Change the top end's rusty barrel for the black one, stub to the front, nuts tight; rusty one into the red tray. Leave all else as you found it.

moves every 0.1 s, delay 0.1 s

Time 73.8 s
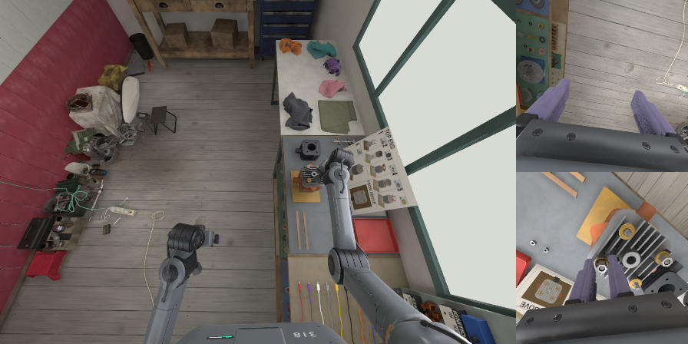C568 R579698323500600500438500579022e567646234 L450683253500600500400500497094e432644166 E498566

R500500499500554500500
R500500500500554500500
R500500500500554500500
R500499500500555500500
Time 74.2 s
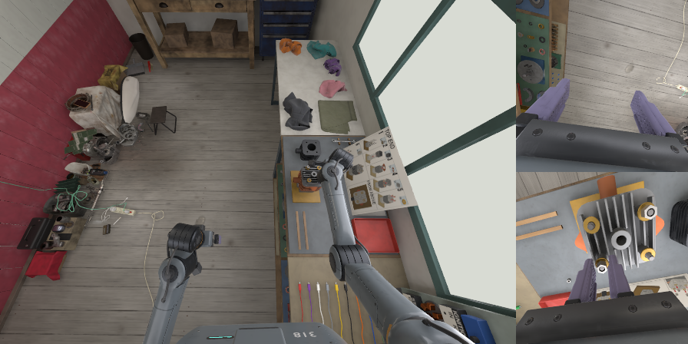C568 R578698323500600500516500599022e568645237 L450683253500600500400500497094e432644166 E498566

R500500500500554500500
R500500501500554500500
R500500500500554500500
R500500500500554500500e501496507
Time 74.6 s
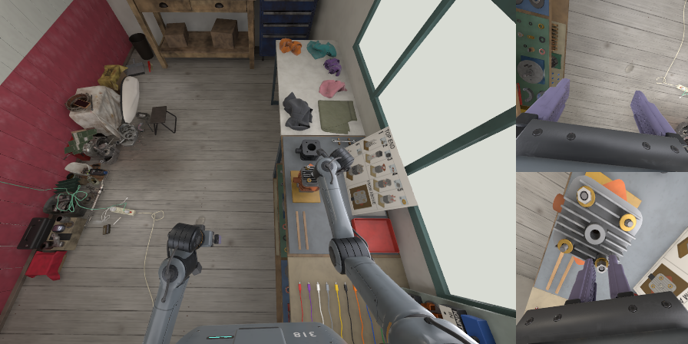C568 R579698323500600500584500554022e568642242 L450683253500600500400500497094e432644166 E498566

R500500500499554500500e501499501
R500500500499554500500e501500499
R500500500500551500478e500500500
R500500500500535500500
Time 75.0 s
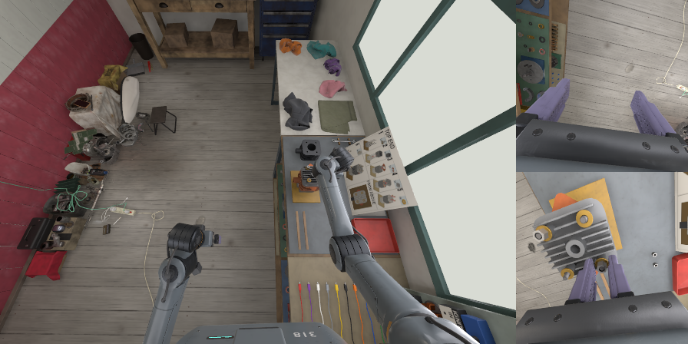C568 R579698323500600500597500476022e568641243 L450683253500600500400500497094e432644166 E498566

R500500500500516500500
R500500500500505500500
hold
R500500500
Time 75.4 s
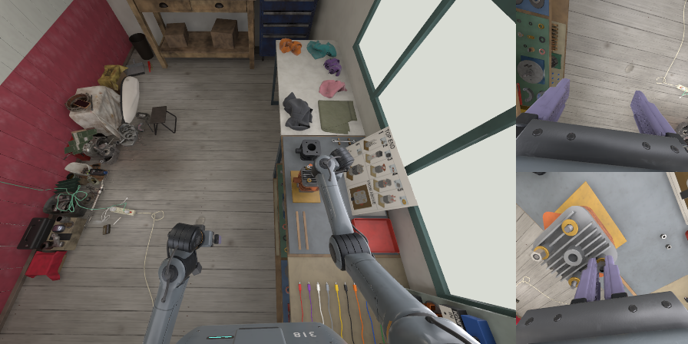C568 R579698323500600500589500454012e568641244 L450682253500600500400500497094e432644166 E498566

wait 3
R500500500500477500500
R500500500500454500500
R500500500500445500500
R500500499500445500500
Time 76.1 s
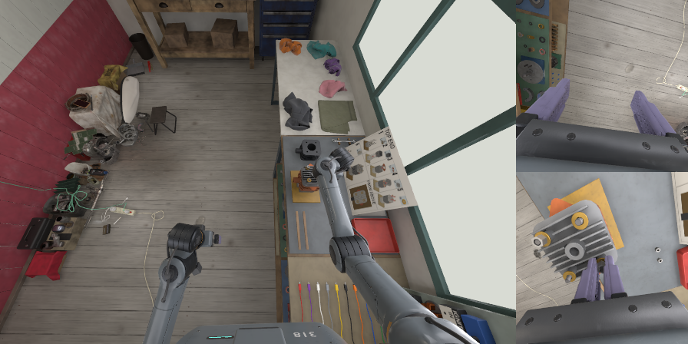C568 R578698323500600500599500486012e568642242 L450682253500600500400500497094e432644166 E498566

R500500500500445500500
R500500500500444500500
R500500500500444500500
R501500500500445500500
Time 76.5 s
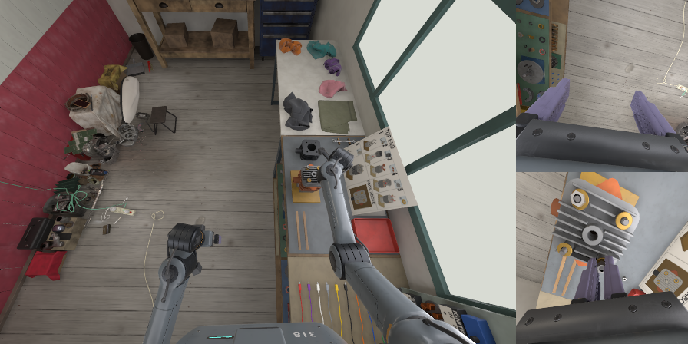C568 R578698323500600500577500564012e568644237 L450682253500600500400500497094e432644166 E498566

R501500500500445500500
R501500500500446500500
R501500500500446500500
R501500500500445500500
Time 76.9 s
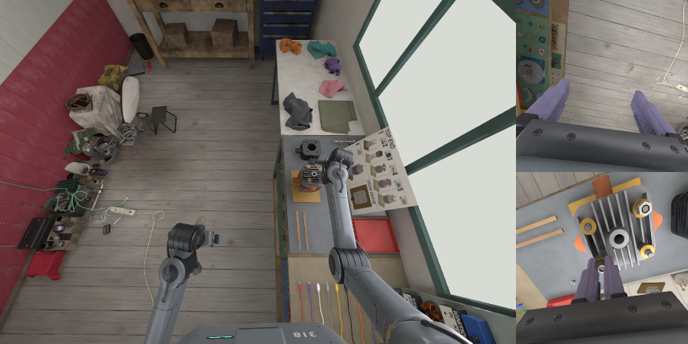C568 R578698323500600500504500600012e568646234 L450682253500600500400500497094e432644166 E498566

R501500500500445500500
R501500501500446500500
R501500501500446500500
R501500501500445500500
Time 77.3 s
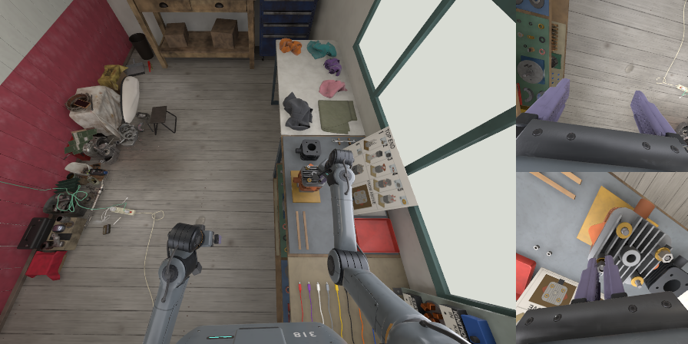C568 R578698323500600500428500570012e567646233 L450682253500600500400500497094e432644166 E498566

R501500501500445500500
R500500501500446500500
R500500501500446500500
R500500501500445500500
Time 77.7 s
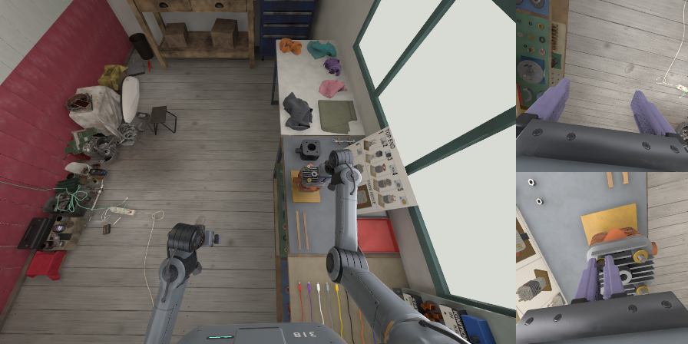C568 R579698323500600500400500494012e566646234 L450682253500600500400500497094e432644166 E498566

R500500501500445500500
R500500501500446500500e501494514
R500500501500446500500
R500500501499446500500
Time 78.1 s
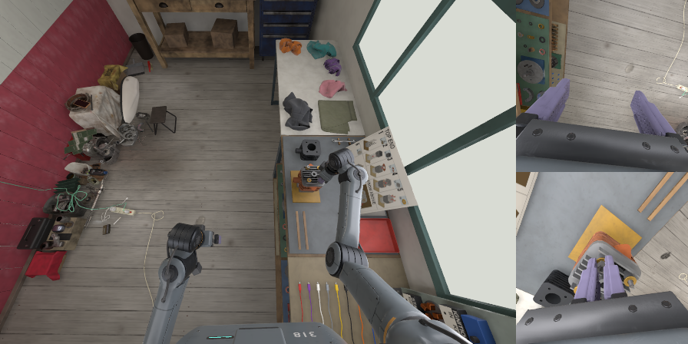C568 R579698323500600500438500422012e566644238 L450682253500600500400500497094e432644166 E498566

R500500501499445500500
R500500500500445500500
R499500500500446500500e502498503
R499500500500446500500e501500499
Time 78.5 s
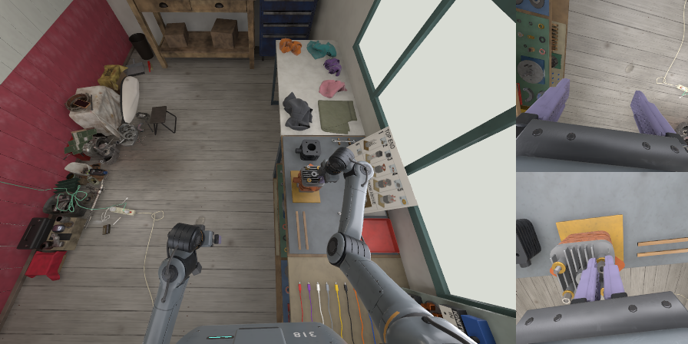C568 R579697323500600500517500401012e567641244 L450682253500600500400500497094e432644166 E498566

R500500500500445500500e500500500
R500500500500449500510e499501499
R500500500500466500500
R500500500500484500500
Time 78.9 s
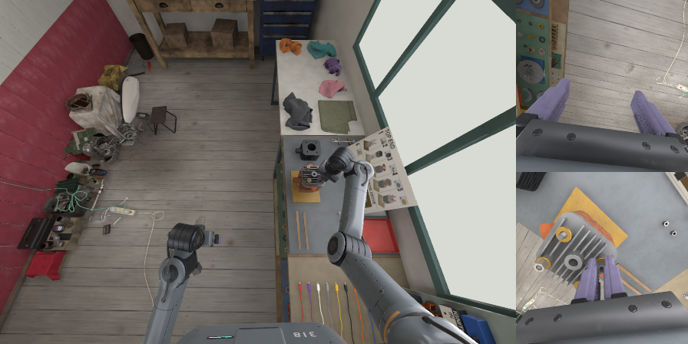C568 R579697323500600500583500444012e567641243 L450683253500600500400500497094e432644166 E498566

R500500500500494500500
R500500500500499500500
hold
hold
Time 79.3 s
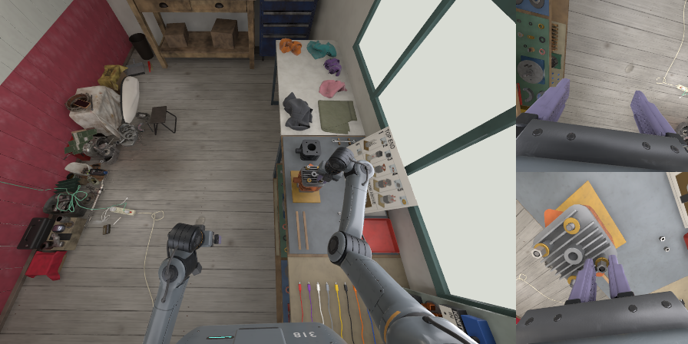C568 R579697323500600500590500457022e568641244 L450682253500600500400500497094e432644166 E498566

hold
hold
R500500500500523500500
R500500500500546500500
R499501499500554500500
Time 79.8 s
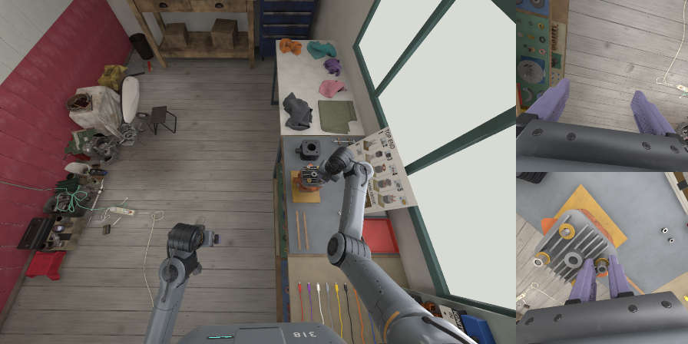C568 R579697323500600500577500437022e567642243 L450682253500600500400500497094e432644166 E498566

R500500500500555500500
R500500500500554500500
R500500500500554499500
R500500500500554499500
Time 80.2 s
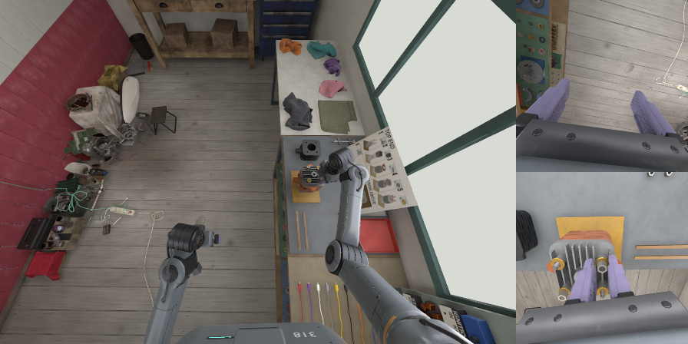C568 R578698323500600500505500400022e566644238 L450682253500600500400500497094e432644166 E498566

R501500500501554500500
R500500500501554500500
R500500500500554500500
R500500500500554500500
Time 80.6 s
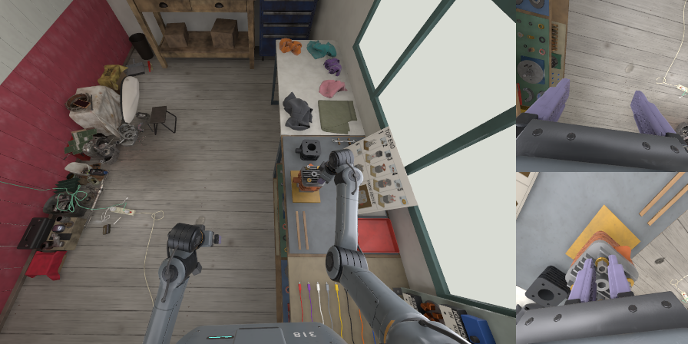C568 R578698323500600500430500429022e566646234 L450682253500600500400500497094e432644166 E498566

R500500500500554500500
R500500500500554500500
R500500501500554500500
R500500500500554500500
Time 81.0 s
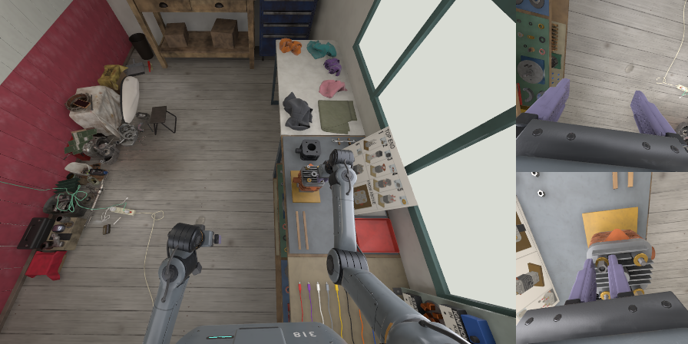C568 R579698323500600500400500504022e566646233 L450682253500600500400500497094e432644166 E498566

R500500500500554500500
R500500500500555500500
R500500500500554500500
R500499500500554500500
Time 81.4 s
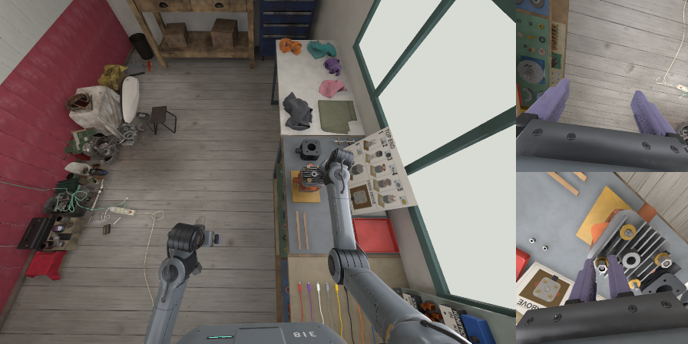C568 R579698323500600500436500577022e567646234 L450682253500600500400500497094e432644166 E498566

R500500500499554500500
R500500500499554500500
R500500500500554499500
R500500500500554499500
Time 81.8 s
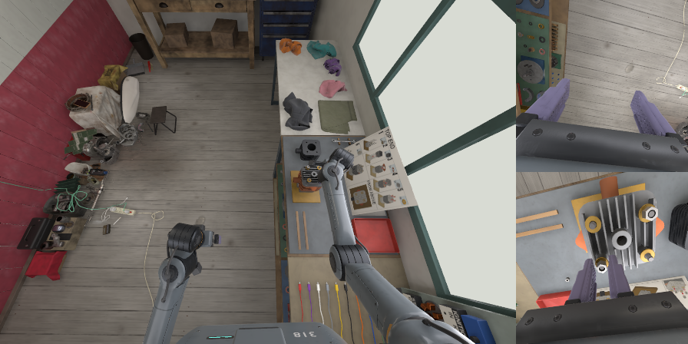C568 R579698323500600500513500599022e568644237 L450682253500600500400500497094e432644166 E498566

R500500500500554500500
R500500501500554500500
R500500500500554500500
R499500500500554500500e500497507
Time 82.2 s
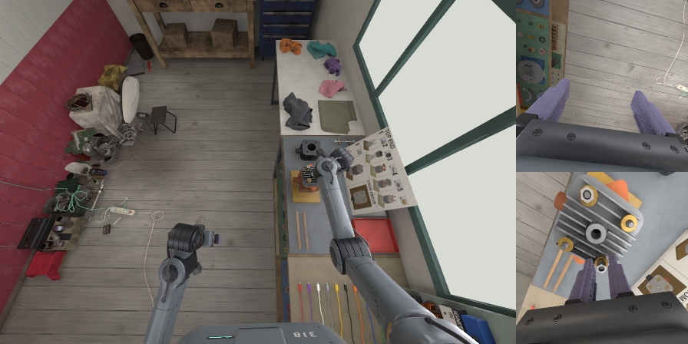C568 R579698323500600500582500558022e569642241 L450682253500600500400500497094e432644166 E498566

R500500500500554500500e500500500
R500500500500554500500e500500500
R500500500500551500478e500499501
R500500500500535500500
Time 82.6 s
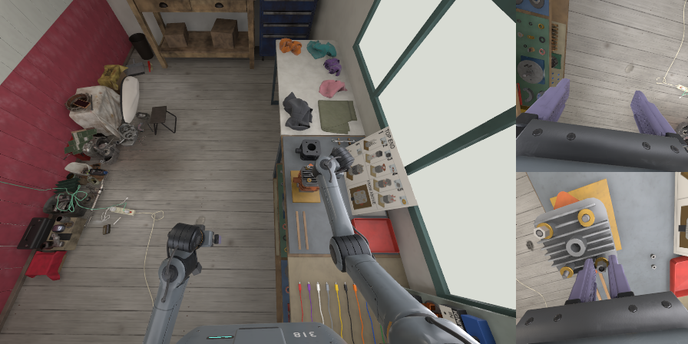C568 R579698323500600500598500479022e568641243 L450682253500600500400500497094e432644166 E498566

R500500500500516500500
R500500500500505500500
hold
hold
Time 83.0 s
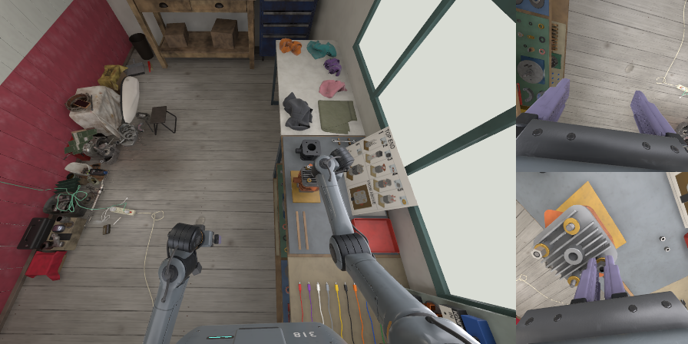C568 R579698323500600500590500457013e568641244 L450682253500600500400500497094e432644166 E498566

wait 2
R500500500500477500500
R500500500500455500500
R500500500500447500500
R500500499500446500500
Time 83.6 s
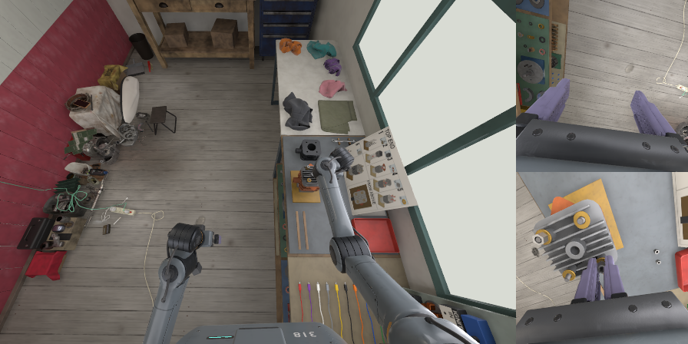C568 R578698323500600500599500489012e568642242 L450682253500600500400500497094e432644166 E498566

R500499499500445500500
R500499500500445500500
R500499500500446500500
R501499500500446500500
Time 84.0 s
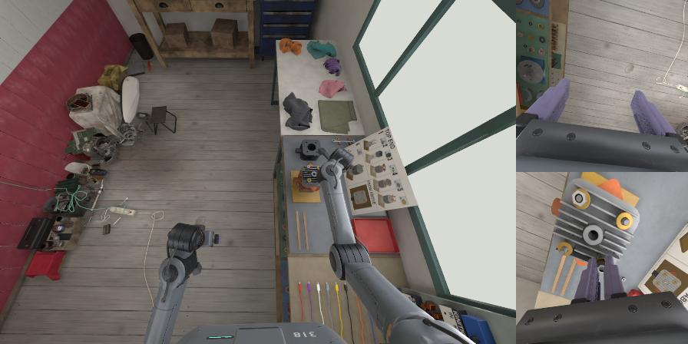C568 R578697323500600500576500565012e568644237 L450682253500600500400500497094e432644166 E498566

R501499500500446499500
R501499500500445499500
R501499500500446500500
R501499500500446500500
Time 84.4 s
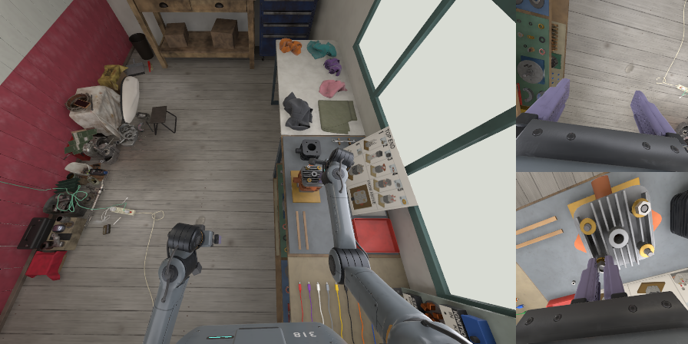C568 R578697323500600500504500600012e568646234 L450682253500600500400500497094e432644166 E498566

R501499500500446500500
R501499501500446500500
R501499501500446500500
R501498501500446500500
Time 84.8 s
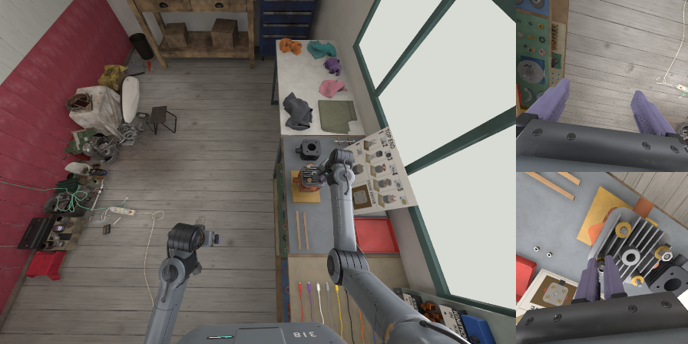C568 R578697323500600500430500571012e567646233 L450682253500600500400500497094e432644166 E498566

R501498501500446500500
R500498501500447500500
R500498501500447500500
R500498501500446500500
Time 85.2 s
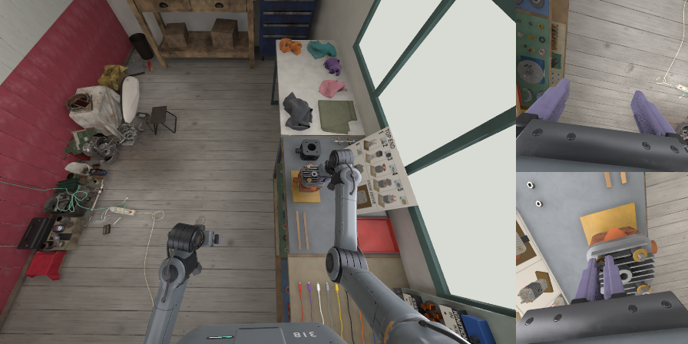C568 R579697323500600500400500497012e566646234 L450682253500600500400500497094e432644166 E498566

R500498501500446500500e499495511
R500498501500447500500
R500498501500447500500
R500498501500447500500
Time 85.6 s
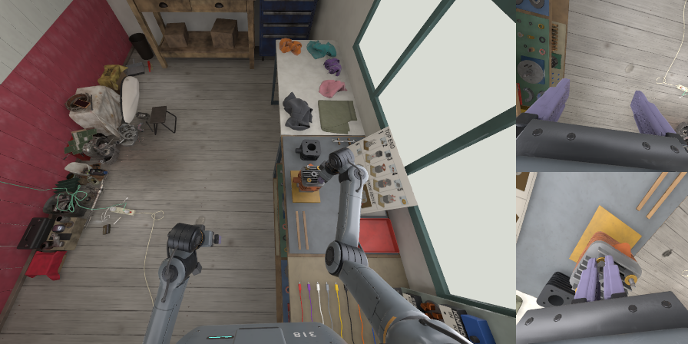C568 R579697323500600500434500425012e566644238 L450682253500600500400500497094e432644166 E498566

R500498501500446500500
R500498500500446500500
R499497500500447500500e500496508
R499497500500447500500e498498504
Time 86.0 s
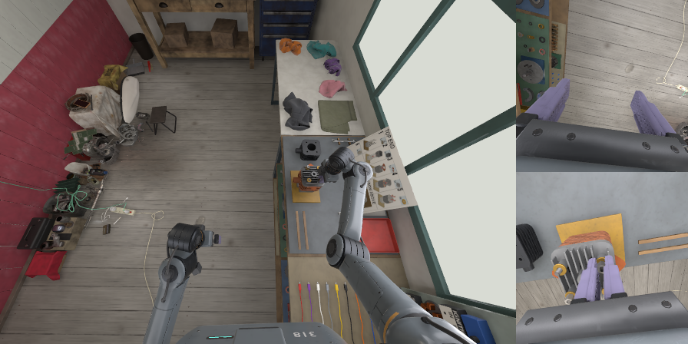C568 R579697323500600500511500401012e567642243 L450682253500600500400500497094e432644166 E498566

R499497500500446500500e497500501
R500497500500446500500e496500501
R500497500500447500500e496500500
R500497500500451500500e496500499
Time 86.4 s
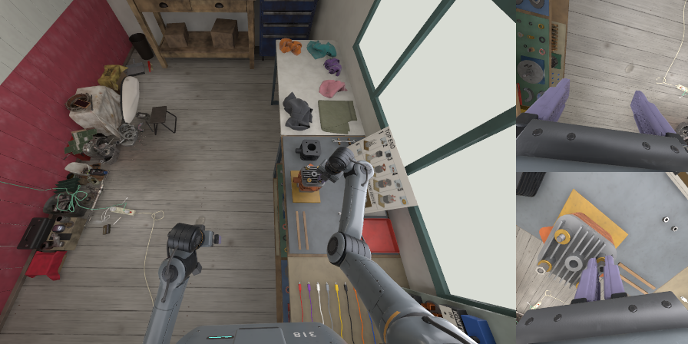C568 R579697323500600500580500440012e567641244 L450682253500600500400500497094e432644166 E498566

R500497500500469500500
hold
hold
hold
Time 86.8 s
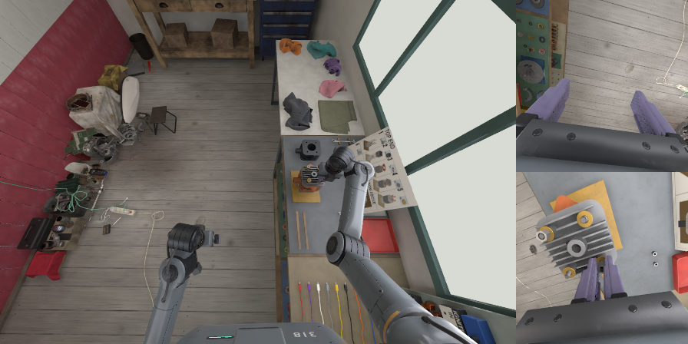C568 R579696323500600501599500484012e566641244 L450683253500600500400500497094e432644166 E498566

hold
R501492498499510500500
R504484494500521500500
R513486484500531500500
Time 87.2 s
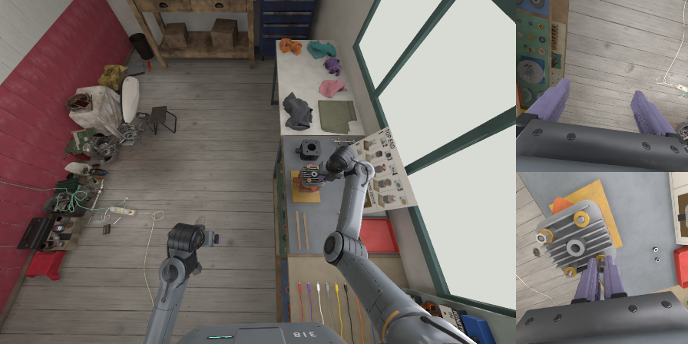C568 R579694323500600500596500473012e565641244 L450682253500600500400500497094e432644166 E498566

R523492472499539500500
R530497464499546500500
R532501461500550499500
R529510464500551499500
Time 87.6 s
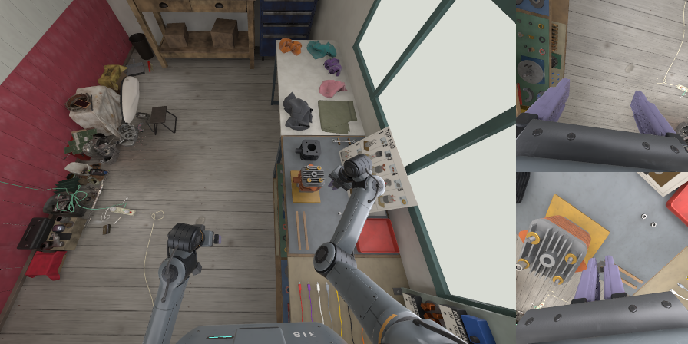C568 R589691310500600500562500422012e557645236 L450682253500600500400500497094e432644166 E498566

R525519470500551500500
R520530477500551500500
R514538483500551500500
R510546488500551500500
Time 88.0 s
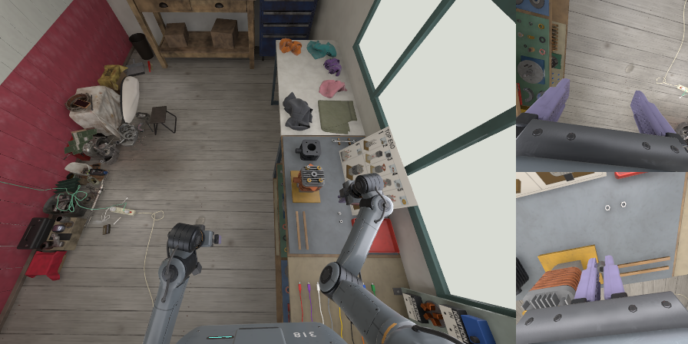C568 R599701297500600500488500401012e561650221 L450682253500600500400500497094e432644166 E498566

R507552492500552500500
R506555493500552499500
R505555493501551499500
R505554493501550499500
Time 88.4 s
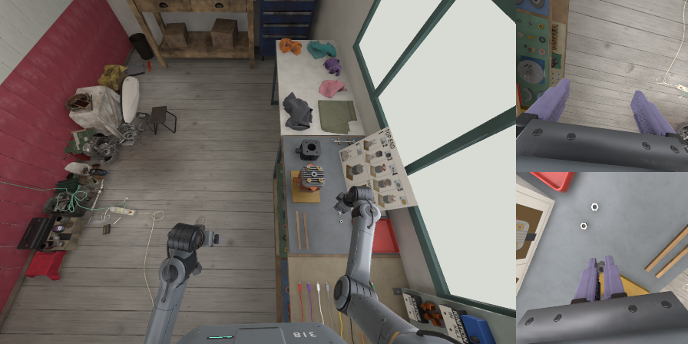C568 R603724294500600499421499439012e570651213 L450682253500600500400500497094e432644166 E498566

R504550495501547500500e494499513
R503539497501535500500e493498516
R500528498500521499500e496498513
R500519499500510499500
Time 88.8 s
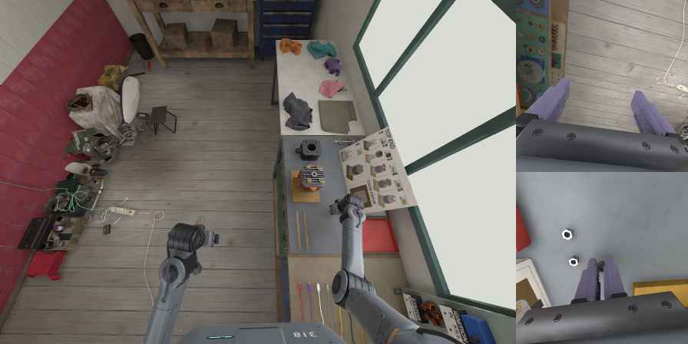C568 R605744291500600500400500495012e569650216 L450683253500600500400500497094e432644166 E498566

R499513501500504500500
R500506500
hold
hold
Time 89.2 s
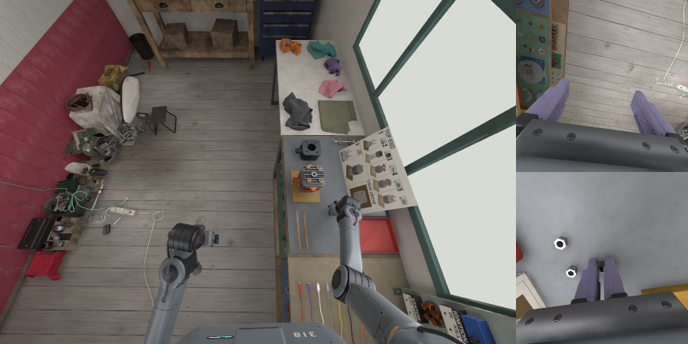C568 R605748291500600500400500501012e570650220 L450683253500600500400500497094e432644166 E498566

hold
R499500500500500500514
hold
hold
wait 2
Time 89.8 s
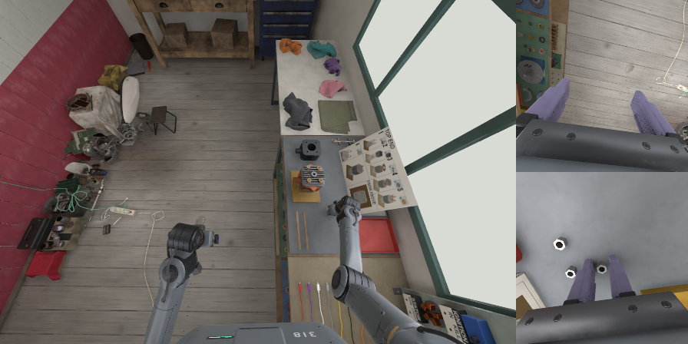C568 R605748291500600500400500501026e570650220 L450683253500600500400500497094e432644166 E498566

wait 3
R500490501500509500500
R500478502500519500500
R498464503500532500500
R496452504500542500500
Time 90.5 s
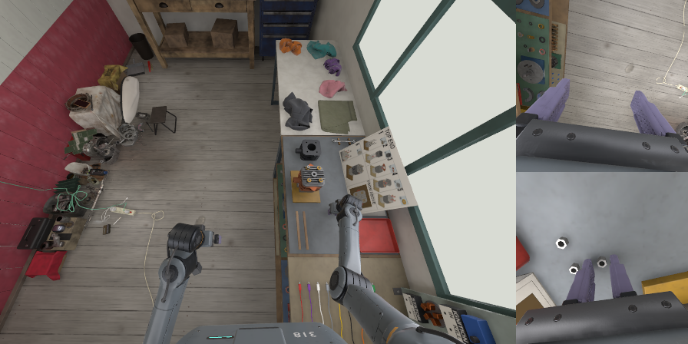C568 R605744291500600500401500515026e567650218 L450683253500600500400500497094e432644166 E498566

R494444507500548500500
R494442508500550500500
R493443508500551500500
R492445508499551501500
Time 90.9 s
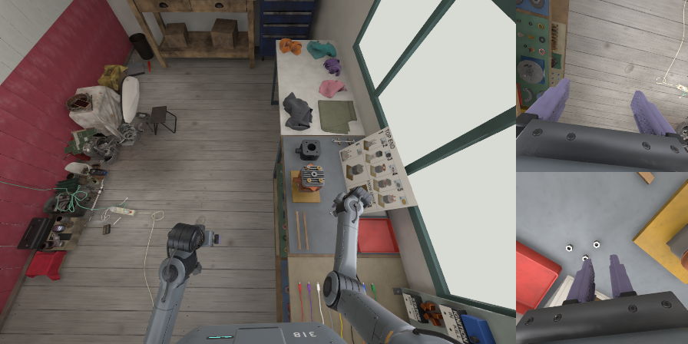C568 R603720294501600501433500575026e563651215 L450683253500600500400500497094e432644166 E498566

R490450512499551501500
R487456517499550500500
R481465523500550500500
R477475528500551500500
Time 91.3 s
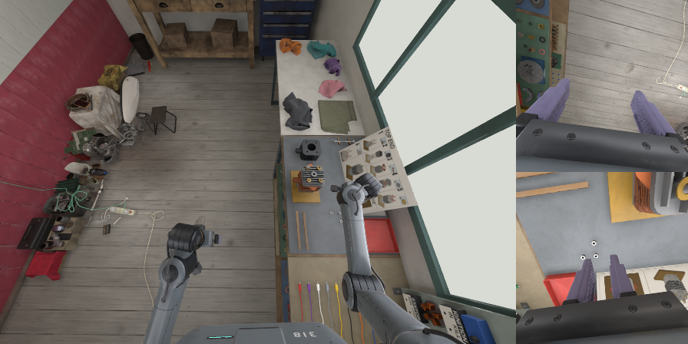C568 R598698299500600500504500600026e579649218 L450683253500600500400500497094e432644166 E498566

R472485534499551501500e505489537
R468492539500550501500e488490541
R463498543500550500500e475488543
R463500545500551500500e466486544
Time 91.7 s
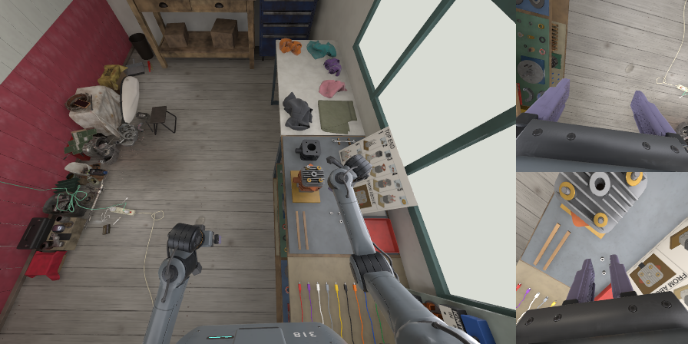C568 R586691314500600500572500569026e582644233 L450682253500600500400500497094e432644166 E498566

R463500545500550500500e460481545
R465501542501548500500e456477543
R471502535501540500500e458475536
R479504525500531500500e466477527
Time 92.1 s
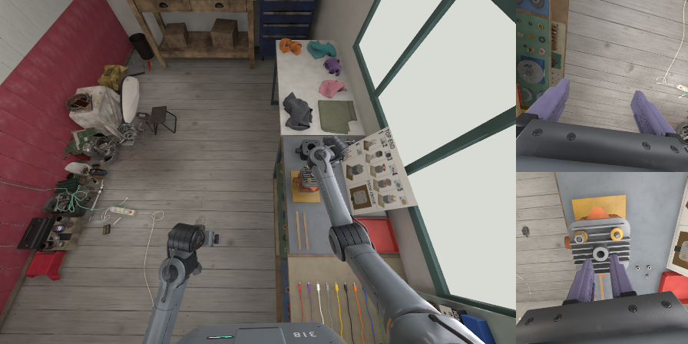C568 R570691333500600500600500500026e565636253 L450683253500600500400500497094e432644166 E498566

R489510513500525499500
R496515504501521499500
R500515499501518500500
R501512500500515500474
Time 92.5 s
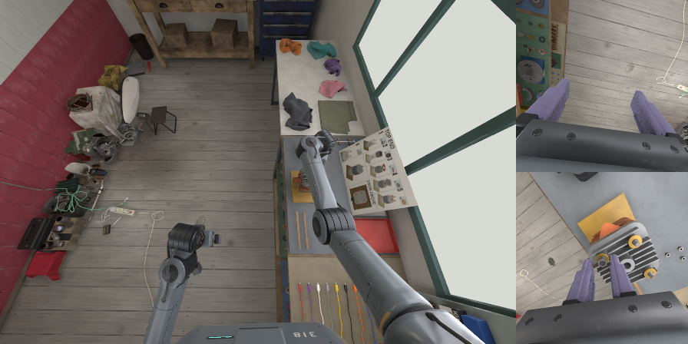C568 R564695340500600500592500460026e553628261 L450683253500600500400500497094e432644166 E498566

R501507500500509499500
R500502500
hold
hold
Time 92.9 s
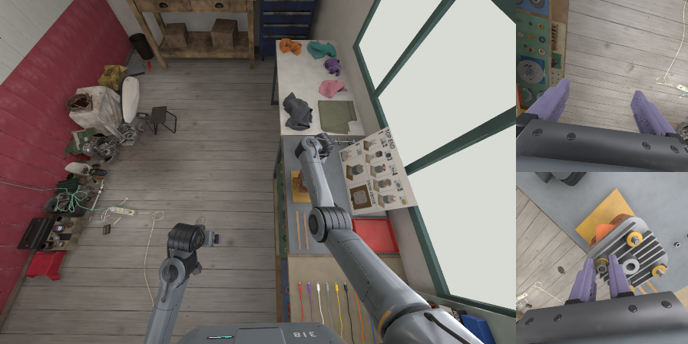C568 R564699340500600500585500447015e551627262 L450683253500600500400500497094e432644166 E498566

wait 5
R501499501
hold
hold
R501499501500477500500
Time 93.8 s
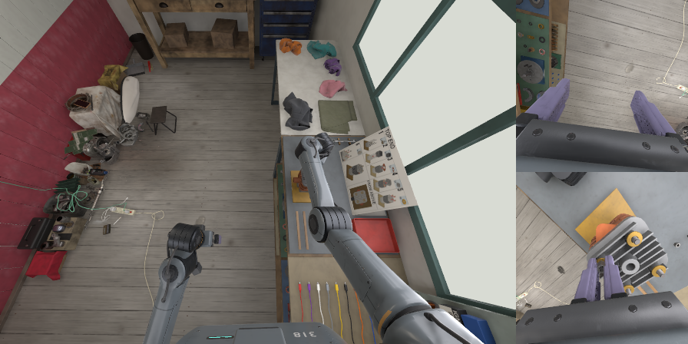C568 R564698340500600500585500448012e551627262 L450683253500600500400500497094e432644166 E498566

R501499501500454500500
R501499501500445500500
R501499501500444500500
R501499501500444500500
